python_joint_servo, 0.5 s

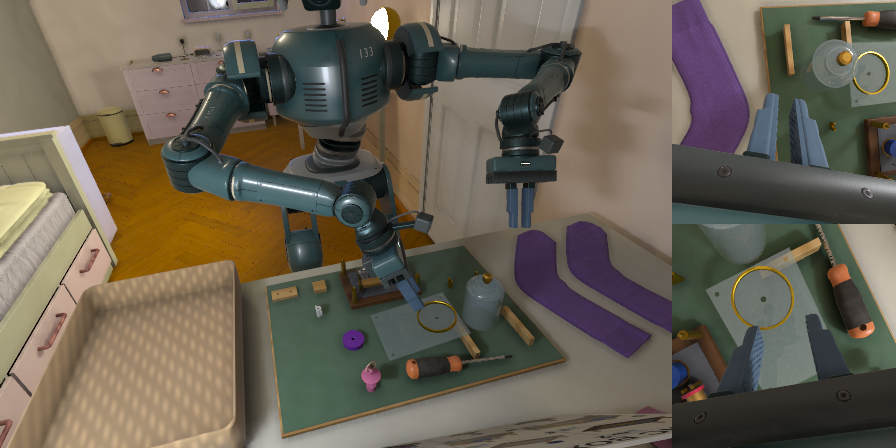R joints 77 22 -94 85 -103 51 -12, 534 19 103, 24 43 -87, 95 -26 14, 39. L joints 84 66 -90 119 -114 63 41, 487 246 185, 48 -15 -87, -30 -95 0, 12. Torso joints 406. Base. Camera 993 -201 590, -82 15 -55, 23 97 -7
right.servo_j([1.349, 0.388, -1.633, 1.484, -1.802, 0.893, -0.202])
right.gripper.move(0.039)
left.servo_j([1.462, 1.155, -1.568, 2.079, -1.990, 1.095, 0.716])
left.gripper.move(0.012)
torso.move(0.406)
base.move(0.000, 0.000, 0.000)

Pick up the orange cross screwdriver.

right.servo_j([1.288, 0.096, -1.524, 0.839, -1.561, 0.875, -0.865])
